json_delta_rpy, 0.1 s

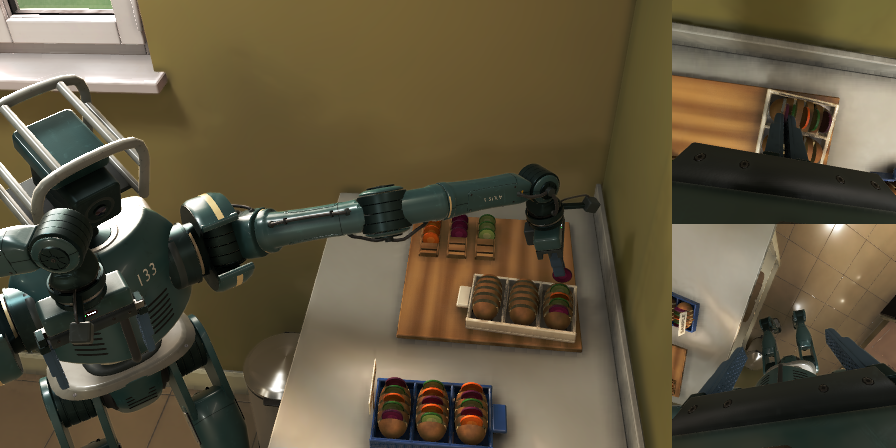R 348 -57 377, 0 0 -100, 0 -100 0, 110. L 344 796 110, 19 21 -96, 71 -71 -2, 4. Base. Camera 1137 -95 1136, -70 36 -62, 50 86 -7

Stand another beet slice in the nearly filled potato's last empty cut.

{"left": {"position": {"x": -1.2, "y": 0.8, "z": -3.0}, "rotation": {"roll": -0.6, "pitch": -0.7, "yaw": -0.2}}}
